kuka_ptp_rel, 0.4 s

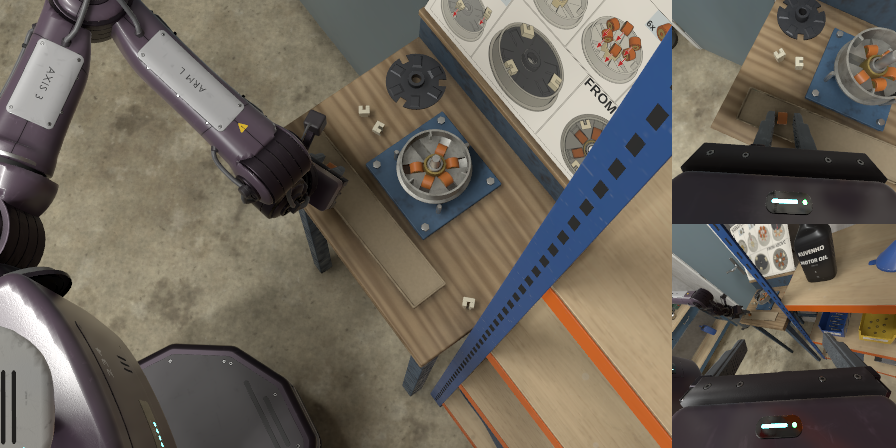R joints 83 128 -69 121 -50 56 -88, 348 -391 316, 52 69 -51, 54 -72 -43, 110. L joints 97 46 -117 119 -73 -37 9, 478 235 47, 46 24 -85, 46 -89 0, 26. Torso joints 726. Base. Camera 332 -192 1291, 9 26 -96, 89 -46 -4

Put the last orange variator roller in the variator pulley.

L: PTP_REL {A1 -1.98, A2 -0.64, A3 -0.84, A4 -1.45, A5 2.02, A6 -1.64, A7 -1.02}
